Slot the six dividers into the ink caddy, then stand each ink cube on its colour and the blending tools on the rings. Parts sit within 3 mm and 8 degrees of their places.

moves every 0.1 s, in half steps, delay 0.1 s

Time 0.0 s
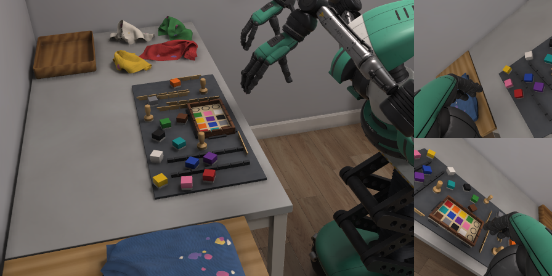C534 R538665625500600500403500476096t515488623i521606624m504606625r487607622l472604602e616656684 L530650530501600500597499524096t515512623i521394624m504394625r487393622l472396602e598636471

hold
B503500500
B511500500
B520500500
B525500500
B525500500
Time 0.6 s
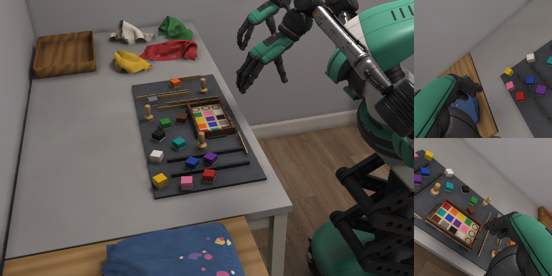C534 R533665624499600500403499476096t515488623i521606624m504606625r487607622l472604602e612656683 L526650529501600500597500524096t515512623i521394624m504394625r487393622l472396602e594636470

B521500500
B511500500
R507496502
hold
L507496502
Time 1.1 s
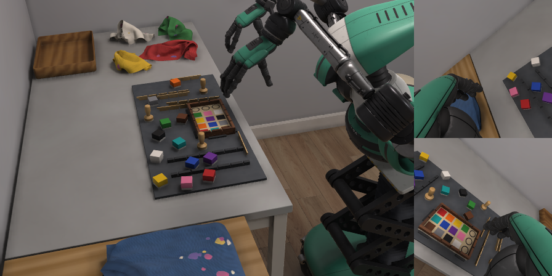C534 R525665622500600500403500476096t515488623i521606624m504606625r487607622l472604602e603656681 L518650527501600500597499524096t515512623i521394624m504394625r487393622l472396602e586636469

hold
hold
hold
hold
hold
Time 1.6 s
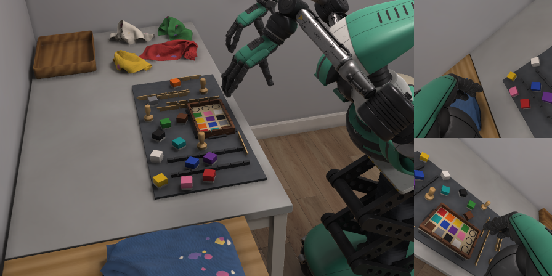C534 R525665622500600500403500476096t515488623i521606624m504606625r487607622l472604602e604656681 L518650527501600500597499524096t515512623i521394624m504394625r487393622l472396602e586636469

hold
hold
hold
R499500503498502501500
R497502508496504500500
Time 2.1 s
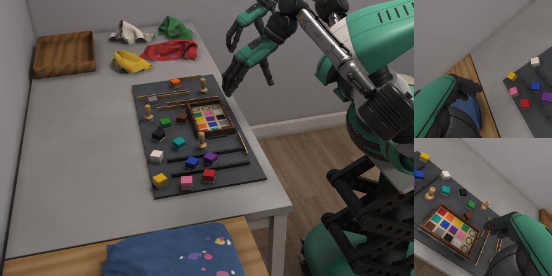C534 R525665623500600500403500477096t515488623i521606624m504606625r487607622l472604602e604656681 L518650528501600500597499524096t515512623i521394624m504394625r487393622l472396602e586636469

R491504514492508497500e494516507
R486508520488512496500e488526509
R481512524483514496500e485534512
R476516526481516495500e483538513
R471522526480518493500e476542511
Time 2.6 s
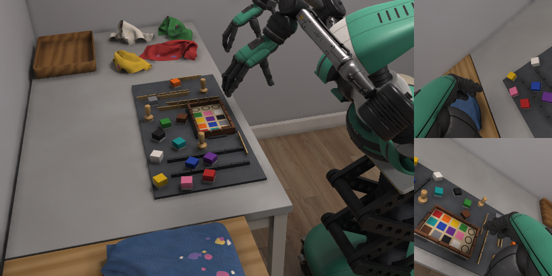C534 R522667627502599489401500486096t515488623i521606624m504606625r487607622l472604602e602661683 L518650528501600500597499524096t515512623i521394624m504394625r487393622l472396602e586636469

R466530524479520489500e469546510
R460536518480522486500e460546507
R456540508482522486500e452546503
R452544499483520485500e446544499
R449546490485518484500e440538495
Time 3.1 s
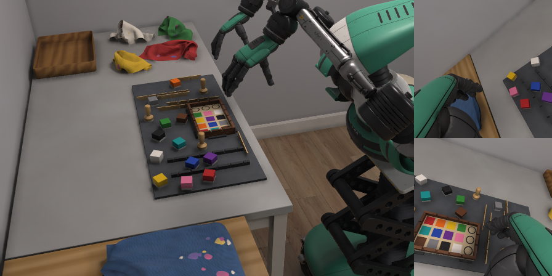C534 R512676631509595469401511504096t515488623i521606624m504606625r487607622l472604602e593673685 L518650528501600500597499524096t515512623i521394624m504394625r487393622l472396602e586636469

R446546478489518483500e434530489
R447544467495518482500e429524482
R448540460502520484500e429512476 Le502500499
R449534457508520486500e430500473
R450526455513520489500e431486466 Le502500499
